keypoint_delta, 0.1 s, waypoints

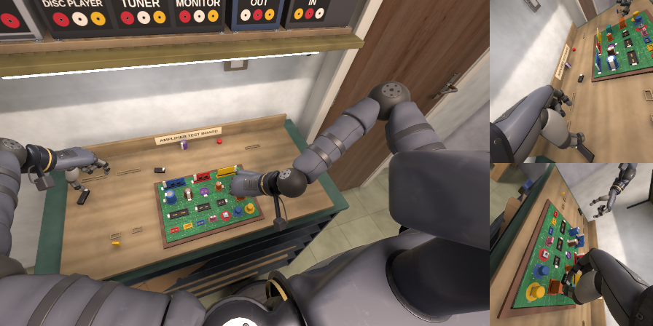R 55 642 384, -3 90 43, -100 -4 1, 9, tips 15 30 124, 15 62 125, 7 45 62, -10 43 56, -22 42 51. L -381 616 387, 2 100 2, -61 2 -79, 41, tips 15 -8 124, 15 -85 125, 6 -43 74, -10 -41 66, -21 -40 59. Camera 739, 8 78 62, 99 -11 0

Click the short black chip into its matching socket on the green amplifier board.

R477506500468499499486500489t502514496i502488496m500500500r500500500l501499501 L475501496514500498485499504t500500500i500500500m500500499r500500500l499500500
